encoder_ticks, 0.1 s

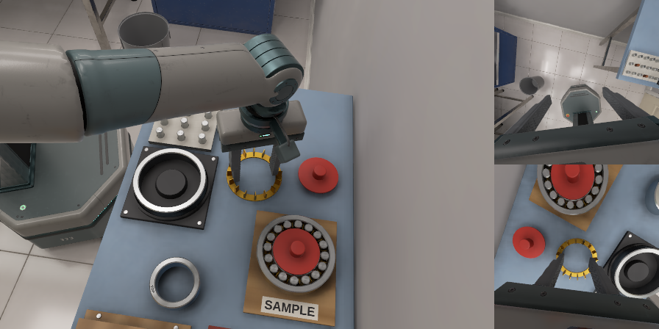R joints 101 61 -119 80 -81 72 -73, 625 -542 23, 0 0 -100, -100 2 0, 61. L joints 109 15 -89 103 -71 91 -92, 519 -14 253, 0 0 -100, 0 -100 0, 128. Torso joints 692. Camera 511 -854 620, 15 48 -87, 97 -23 4
3195,2741,694,2956,1127,2863,1220,61,3287,2224,1031,3217,1239,3089,997,128,692

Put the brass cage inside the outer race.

3200,2743,695,2959,1127,2869,1220,63,3287,2224,1031,3216,1239,3089,997,128,692
